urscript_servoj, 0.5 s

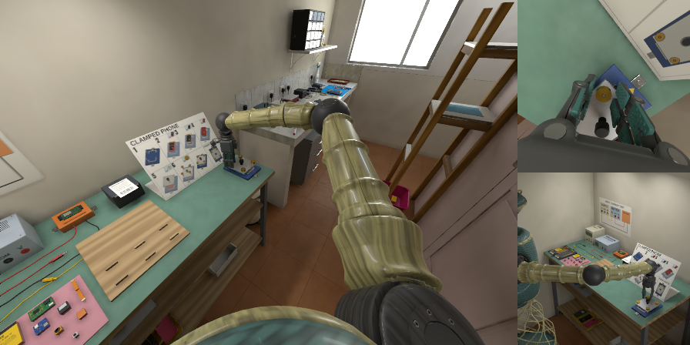R joints 105 39 60 74 107 74 -24, 906 -329 58, -1 -1 -100, 80 -60 0, 36. Torso joints 595. Base. Camera 124 -45 635, 67 -40 -62, -51 -86 0
servoj([1.8303, 0.6788, 1.0405, 1.2873, 1.8736, 1.2960, -0.4216])
rq_move(173)
set_torso([0.595])
set_base([0.000, 0.000, 0.0000])

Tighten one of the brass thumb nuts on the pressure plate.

servoj([1.8318, 0.6813, 1.0391, 1.2904, 1.8709, 1.2930, -0.4168])
rq_move(226)
set_base([0.000, 0.000, -0.0001])
